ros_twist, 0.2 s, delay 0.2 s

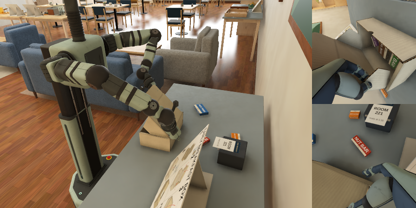R 582 -104 124, -56 64 -53, 69 1 -72, 81, tips 12 -8 104, 20 83 106, 6 87 105, -8 34 56. L 472 101 147, 75 22 -62, -27 96 2, 0, tips 12 -36 102, 19 -46 104, 7 -47 103, -9 -37 47. Base. Camera 854 -871 761, -35 78 -52, 92 38 -4

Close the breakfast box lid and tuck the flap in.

right_twist: {linear: {x: 0.000, y: 0.000, z: 0.000}, angular: {x: 0.00, y: 0.00, z: 0.00}}
right_gripper: {position: 0.081}
right_thumb: {thumb_x: 0.000, thumb_y: 0.000, thumb_z: 0.000}
right_index: {index_x: 0.000, index_y: 0.000, index_z: 0.000}
right_middle: {middle_x: 0.000, middle_y: 0.000, middle_z: 0.000}
right_ring: {ring_x: 0.000, ring_y: 0.000, ring_z: 0.000}
left_twist: {linear: {x: 0.000, y: 0.000, z: 0.000}, angular: {x: 0.00, y: 0.00, z: 0.00}}
left_gripper: {position: 0.000}
left_thumb: {thumb_x: 0.000, thumb_y: 0.000, thumb_z: 0.000}
left_index: {index_x: 0.000, index_y: 0.000, index_z: 0.000}
left_middle: {middle_x: -0.001, middle_y: -0.005, middle_z: 0.005}
left_ring: {ring_x: 0.000, ring_y: 0.000, ring_z: 0.000}
cmd_vel: {linear: {x: 0.000, y: 0.000}, angular: {z: 0.00}}
